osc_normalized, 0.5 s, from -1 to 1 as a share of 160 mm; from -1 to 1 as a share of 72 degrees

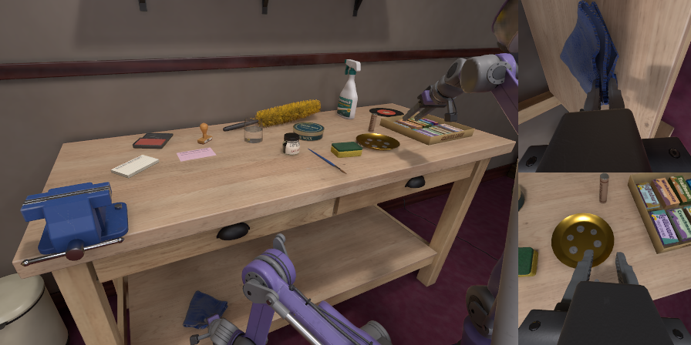R 412 -426 1019, 62 -33 -71, -47 -88 0, 32. L 562 326 295, 72 -2 -69, -69 2 -72, 9. Camera -99 538 1307, 74 -48 -47, -54 -84 1

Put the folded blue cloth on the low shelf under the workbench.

[0.000, -0.001, 0.000, 0.000, 0.000, 0.000, 0.20, -0.093, -0.057, -0.154, 0.001, 0.008, 0.003, 0.90]
